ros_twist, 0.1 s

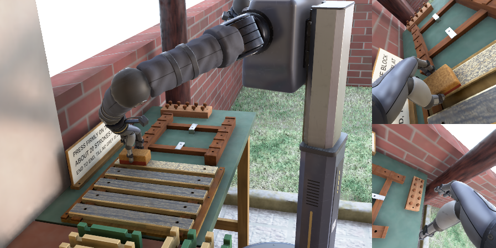R 410 -252 284, 0 0 -100, 100 0 0, 96, tips 15 -12 123, 21 106 124, 4 106 125, -13 107 122, -28 104 102. L 455 267 43, 1 0 -100, -28 96 0, 48, tips 17 -14 124, 23 -77 125, 6 -77 125, -10 -43 56, -22 -42 51. Base. Camera -424 1211 691, 52 -76 -39, -83 -55 -5

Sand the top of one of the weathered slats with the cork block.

right_twist: {linear: {x: 0.000, y: 0.000, z: 0.000}, angular: {x: 0.00, y: 0.00, z: 0.00}}
right_gripper: {position: 0.096}
right_thumb: {thumb_x: 0.000, thumb_y: 0.000, thumb_z: 0.000}
right_index: {index_x: 0.000, index_y: 0.000, index_z: 0.000}
right_middle: {middle_x: 0.000, middle_y: 0.000, middle_z: 0.000}
right_ring: {ring_x: 0.000, ring_y: 0.000, ring_z: 0.000}
right_little: {little_x: 0.000, little_y: 0.000, little_z: 0.000}
left_twist: {linear: {x: -0.410, y: -0.114, z: 0.011}, angular: {x: 0.00, y: 0.00, z: 0.00}}
left_gripper: {position: 0.033}
left_thumb: {thumb_x: 0.000, thumb_y: 0.000, thumb_z: 0.000}
left_index: {index_x: 0.000, index_y: 0.000, index_z: 0.000}
left_middle: {middle_x: 0.000, middle_y: 0.000, middle_z: 0.000}
left_ring: {ring_x: 0.000, ring_y: 0.000, ring_z: 0.000}
left_little: {little_x: 0.000, little_y: 0.000, little_z: 0.000}
cmd_vel: {linear: {x: 0.000, y: 0.000}, angular: {z: 0.00}}
